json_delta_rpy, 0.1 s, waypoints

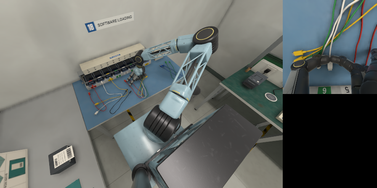R 590 -219 806, 1 7 -100, 4 100 7, 0, tips 0 -11 157, 30 123 158, 0 10 161, -30 122 160. Base. Camera -4 163 1631, 44 -31 -85, -57 -82 0

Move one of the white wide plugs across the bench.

{"arm": {"position": {"x": 0.7, "y": 0.6, "z": -1.5}, "rotation": {"roll": 0.2, "pitch": 0.3, "yaw": -0.1}, "thumb": {"thumb_x": 0.0, "thumb_y": 13.9, "thumb_z": -8.8}, "index": {"index_x": 0.0, "index_y": -7.9, "index_z": 6.0}, "middle": {"middle_x": 0.0, "middle_y": -23.9, "middle_z": -16.9}, "ring": {"ring_x": 0.0, "ring_y": -7.8, "ring_z": 6.2}}, "base": {"forward": -0.1, "left": 0.0, "turn_left": 0.0}}
